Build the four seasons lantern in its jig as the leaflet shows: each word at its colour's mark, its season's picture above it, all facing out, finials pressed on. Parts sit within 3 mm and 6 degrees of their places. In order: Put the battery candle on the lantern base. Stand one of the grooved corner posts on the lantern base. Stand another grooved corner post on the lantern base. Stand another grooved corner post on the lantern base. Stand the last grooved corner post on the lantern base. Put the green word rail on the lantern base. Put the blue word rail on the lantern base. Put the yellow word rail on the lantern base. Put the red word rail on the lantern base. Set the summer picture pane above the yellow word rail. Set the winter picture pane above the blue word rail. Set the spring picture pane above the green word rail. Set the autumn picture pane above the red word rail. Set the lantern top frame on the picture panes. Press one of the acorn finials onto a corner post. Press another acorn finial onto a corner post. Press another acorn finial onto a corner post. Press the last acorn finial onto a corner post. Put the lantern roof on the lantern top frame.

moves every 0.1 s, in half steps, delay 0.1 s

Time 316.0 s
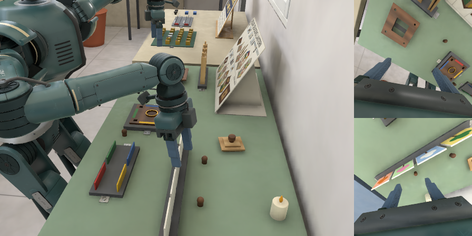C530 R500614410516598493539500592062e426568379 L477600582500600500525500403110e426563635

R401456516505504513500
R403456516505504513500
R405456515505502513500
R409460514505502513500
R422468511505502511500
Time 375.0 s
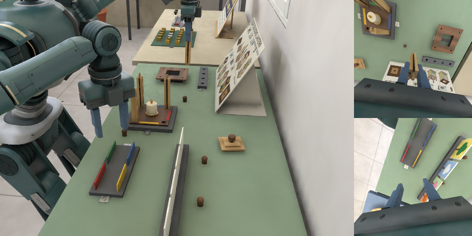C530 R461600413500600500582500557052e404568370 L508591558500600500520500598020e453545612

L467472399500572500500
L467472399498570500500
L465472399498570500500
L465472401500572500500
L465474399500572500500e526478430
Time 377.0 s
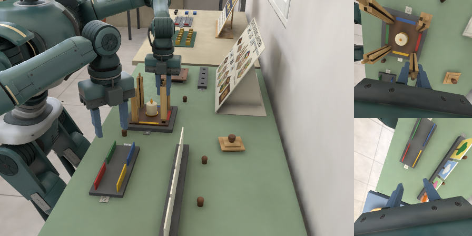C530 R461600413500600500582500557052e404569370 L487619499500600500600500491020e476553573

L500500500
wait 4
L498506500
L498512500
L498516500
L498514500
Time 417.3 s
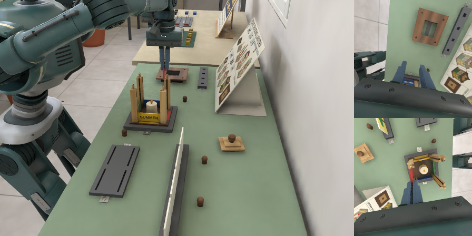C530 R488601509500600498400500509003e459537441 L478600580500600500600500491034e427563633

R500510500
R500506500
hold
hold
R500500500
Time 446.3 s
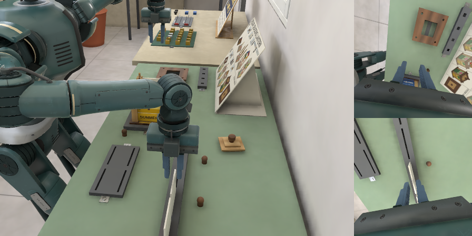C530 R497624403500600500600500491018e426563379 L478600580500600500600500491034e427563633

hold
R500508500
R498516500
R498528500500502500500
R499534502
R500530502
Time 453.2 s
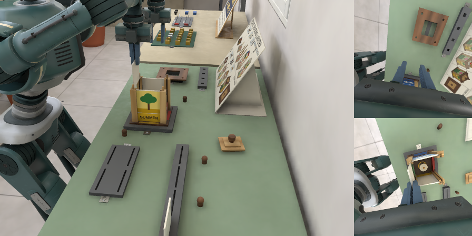C530 R463599515499600500600501491003e458535440 L478600580500600500600500491034e427563633

hold
R500510500
R500522500
R500542500
R500556500
R500566500
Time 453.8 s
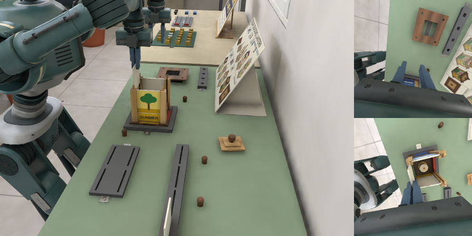C530 R463603515499600500600501491003e459537441 L478600580500600500600500491034e427563633

R500566500e511522510
R498552500
R498534500
R500522500
R500514500
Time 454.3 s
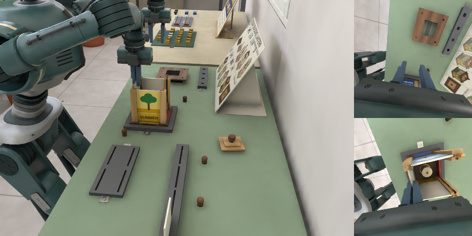C530 R463618515499600499600500491003e462543443 L478600580500600500600500491034e427563633

R500506500
hold
hold
R500502500500500500515
hold
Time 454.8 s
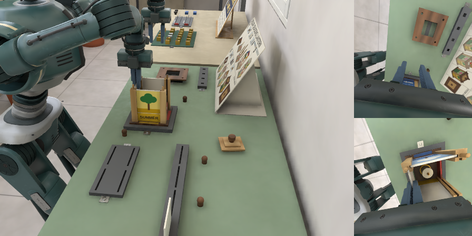C530 R463620515500600499600500491003e462544443 L478600580500600500600500491034e427563633

hold
hold
R500494500
R502482500
R501464498500502500500
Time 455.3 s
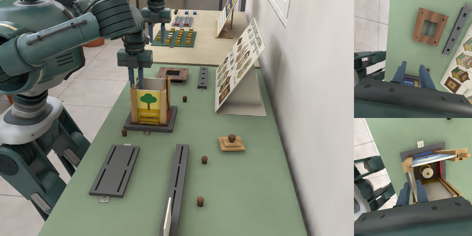C530 R463619515499600499600500491018e462543443 L478600580500600500600500491034e427563633

R502442493500506500500
R506436474500518500500
R513448445500536500500
R519470419500552500500
R522494404500564500500
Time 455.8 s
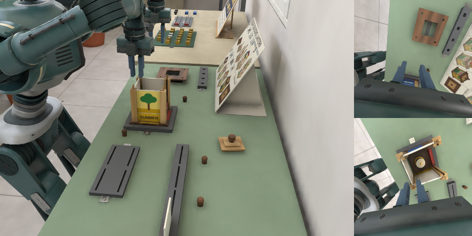C530 R465606506500600500596500472018e459537435 L478600580500600500600500491034e427563633

R522508396500568502500e464490412
R523512393500570502500
R525510393498572500500
R525512391498572500500
R523510391498570500500
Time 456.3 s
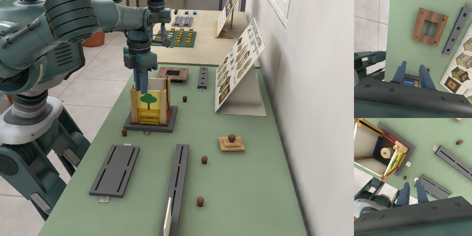C530 R471607481500600501564501423018e449535411 L478600580500600500600500491034e427563634

R523510393498570500500
R525510393498570500500e448510439
R525512393498570500500e447510445
R525512393498572500500e448516449
R525512393498572500500e453530450
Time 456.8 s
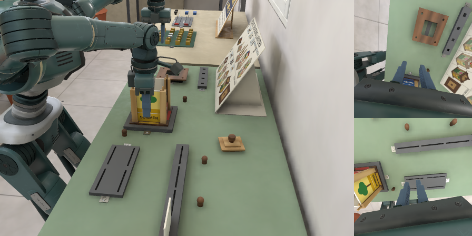C530 R478611449499600501497501400018e435539393 L478600580500600500600500491034e427563634

R525510391498570499500e455540451
R525512391498570499500e460548454
R523512393498572500500e464546462
R523512393500572500500e469528475
R525510393500570500500e472524480
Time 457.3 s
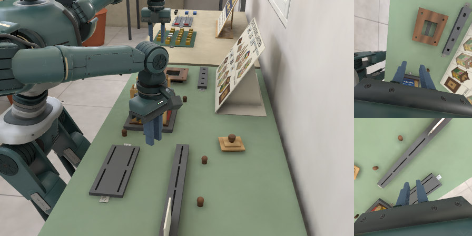C530 R485614420500600501435500424018e423549380 L478600580500600500600500491034e427563633

R525510393498570500500e479530482
R525512391498570500500
R525512391498570499500
R523512400498566499500
R520514413498558500500
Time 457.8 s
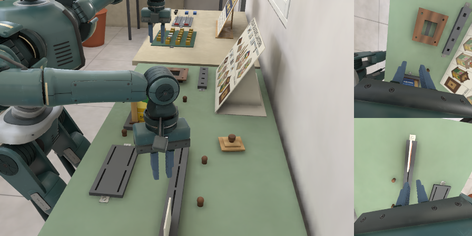C530 R492617391500600500402500480018e418556376 L478600580500600500600500491034e427563633

R515520435498544500500
R509528461498526500500
R505528480500512498500
R502520493500504498500
R500512498
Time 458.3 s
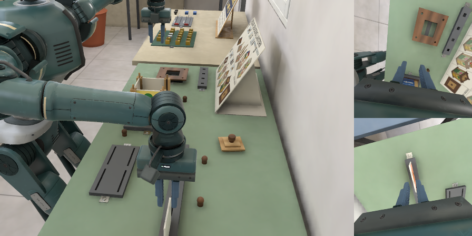C530 R495623379500600500400500509018e420558376 L478600580500600500600500491034e427563633

hold
R500504500500500500500e500510498
hold
hold
hold
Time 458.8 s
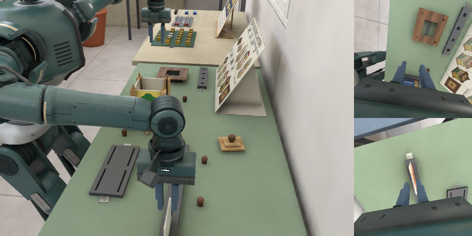C530 R495624379500600500400500510018e420560376 L478600580500600500600500491034e427563633

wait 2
R500516500
R500530502
R499536502
R499532502500500500482
R498522500
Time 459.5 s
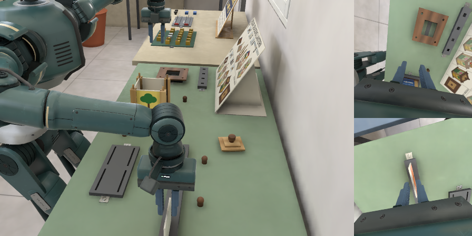C530 R495629379500600500400500509018e421562376 L478600580500600500600500491034e427563633

hold
hold
hold
hold
R500498500
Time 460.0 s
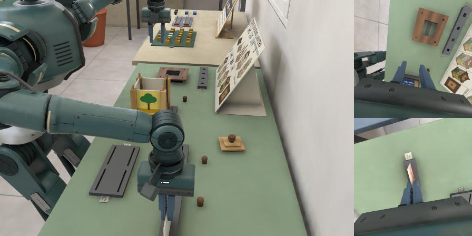C530 R494632379500600500400500510003e421562376 L478600580500600500600500491034e427563633

R500488500
R500476500
R501456506500496500500
R500440516500490500500
R499444539500474500500
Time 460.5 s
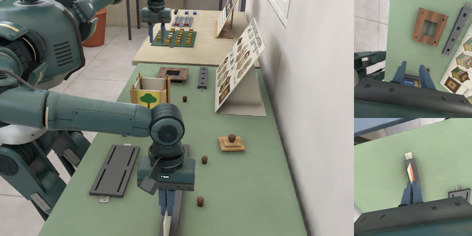C530 R494627379500600500400500509003e420561376 L478600580500600500600500491034e427563633

R497458565500456500500
R497468587500442502500
R496470602500434502500e517478512
R496470608502430500500e522476515
R496470608502428500500e525480517
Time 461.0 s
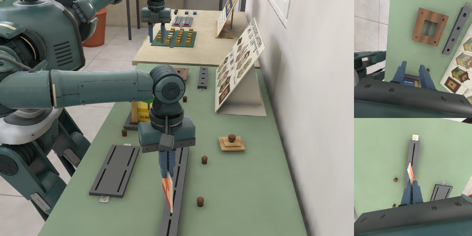C530 R494615398500600500406500467003e422557377 L478600580500600500600500491034e427563633

R495472606502428501500e532482521
R495472606500428502500e537480526
R495470606500428500500e541476531
R496470608502428500500e544476536
R498470608502428500500e547478542
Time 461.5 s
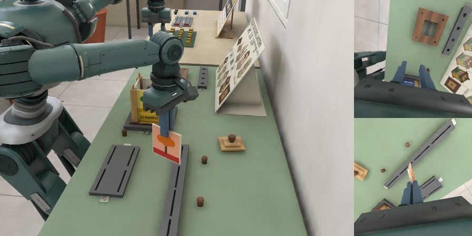C530 R492607426500600500448499415003e430551384 L478600580500600500600500491034e427563633

R495472606500428502500e548480546
R495472606500430500500e547480550
R495472606502430500500e547478556
R495470606502428500500
R495470606500428500500
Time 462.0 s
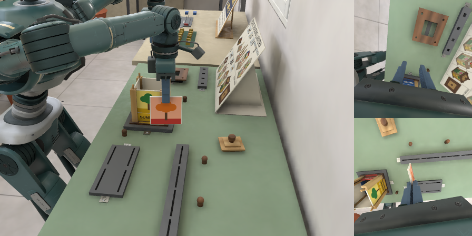C530 R490600455499600500512500401003e443545397 L478600580500600500600500491034e427563633

R495472606500428500500
R497472606500428500500
R497472606500428500500
R495470606500428500500
R495470604500430500500
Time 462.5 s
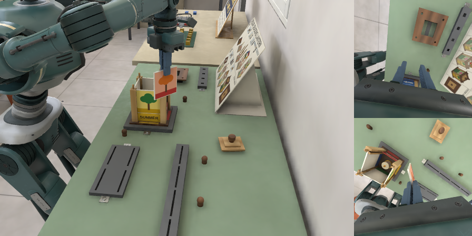C530 R489592484499600499572500431003e455541418 L478600580500600500600500491034e427563633

R496474602502432500500
R496482592502438500500
R498492575500448500500
R497512548500466500500
R500528525502484500500
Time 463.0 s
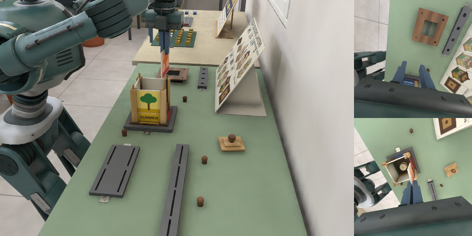C530 R488586509499600499599500483003e461541440 L478600580500600500600500491034e427563633

R500526508502494500500
R500516500
R500510500
hold
R500502500
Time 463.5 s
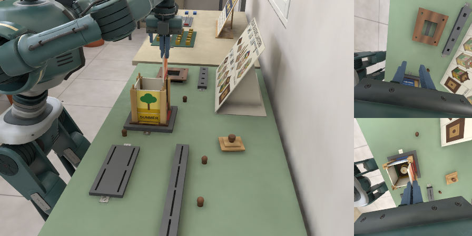C530 R488591512500600499600500491003e463544442 L478600580500600500600500491034e427563633

hold
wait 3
R500510498
R499518496e499498496
R499520496e499498496
R498516499e501504498
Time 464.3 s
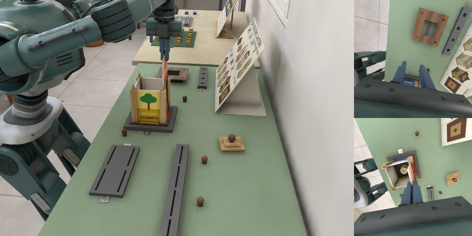C530 R488594512499600499600500490003e463544442 L478600580500600500600500491034e427563633

R498512500e504510499
Re502504501
R500502500
R500502500
hold
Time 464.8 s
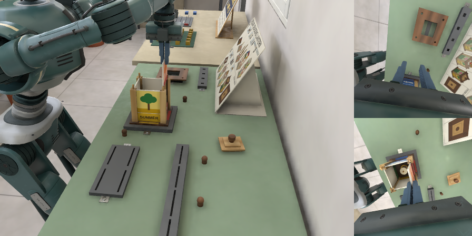C530 R487596512500600499600500490003e463545441 L478600580500600500600500491034e427563633

hold
hold
R500504500
R502508500
R502512500
R500510500
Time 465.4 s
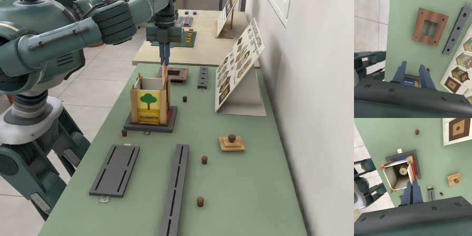C530 R488597512500600499600500490003e463546441 L478600580500600500600500491034e427563633

hold
R500502500
hold
hold
R500508500
R498520500
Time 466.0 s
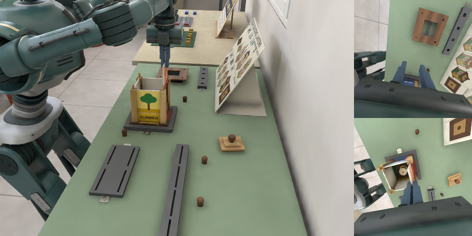C530 R488599512500600499600500490003e463546441 L478600580500600500600500491034e427563633

R500542500
R500558500
R500566500
R500564500
R500552500
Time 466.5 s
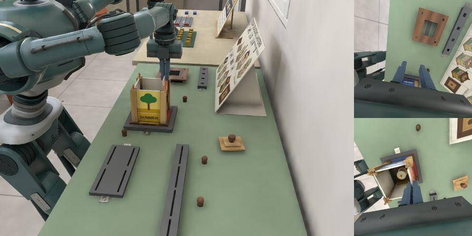C530 R488612512500600499600500490003e465552441 L478600580500600500600500491034e427563633

R500536500
R500522500
R500514500
R500506500
hold
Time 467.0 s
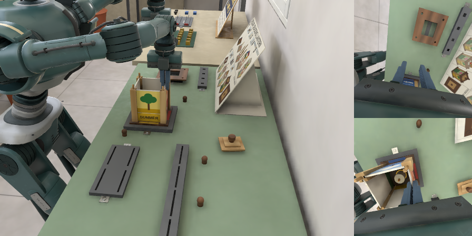C530 R488620512500600500600500490003e466557441 L478600580500600500600500491034e427563633

hold
R500504500498500500515 L508504506500502500520
L516512515
R500492500 L530522528
R500474498 L543530539
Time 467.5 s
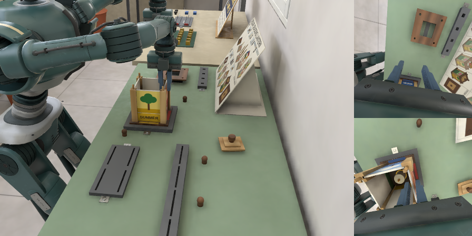C530 R488620512500600499600500490018e466557441 L480602582500600500600500490052e427563634

R498454492500504500500 L556540550
R496444483500510500500 L565546556
R489452457500522500500 L568552559
R481470433500534500500 L566556560
R474482412500544500500 L558568552
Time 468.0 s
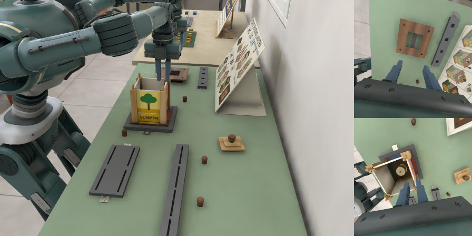C530 R486609505500600499598500479018e464551436 L496614596500600500600500491054e429565633

R471486400500550502500e464478404 L547576542
R470486394500554502500 L532578529
R469488392500556502500 L519570518
R469488390500556500500 L510554508
R471488390498554500500 L505536503
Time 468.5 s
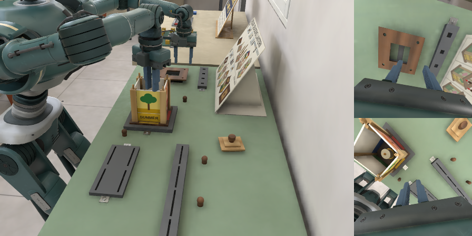C530 R478605478500600500577500436018e454547410 L505633605500600500600500490054e435568631

R471488392499554502500 L502520500
R471488392500554502500e418504419 L500510500
R469486392500554500500 L500506498
R469486392498554500500
R471488392498556500500 L500502500
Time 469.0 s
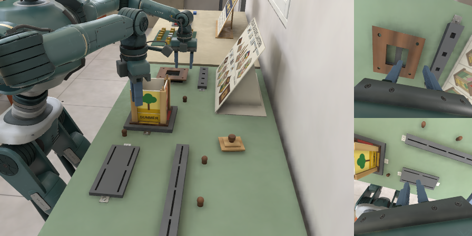C530 R470601449500600501536501407018e433548387 L506638605500600500600500490054e435570631

R472488394498554500500
R472488394498554500500
R473488398498552500500
R478490411498544500500
R483496430499534502500
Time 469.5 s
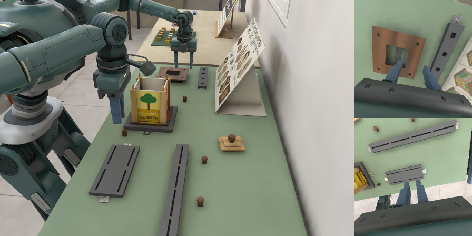C530 R463598421501600500487500401018e409557373 L506638605501600500600499490054e435570631

R489506457498522500500
R495516479498510500500
R498514492
R500506498500500500500
R500500500
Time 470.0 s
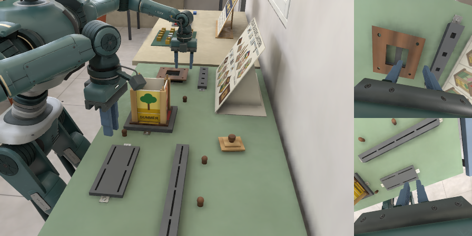C530 R461600413500600500473500404018e401562371 L506638605500600500600500490054e435570631

hold
hold
L500508502
L499518504
L499530504
L499538502500498500500e505502497
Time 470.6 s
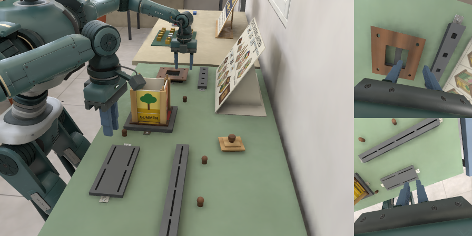C530 R461600413500600500473500404018e401562371 L506640605500600500600500490054e436570631

L499536502e507500496
L500522502
L500510500
R500500500
hold
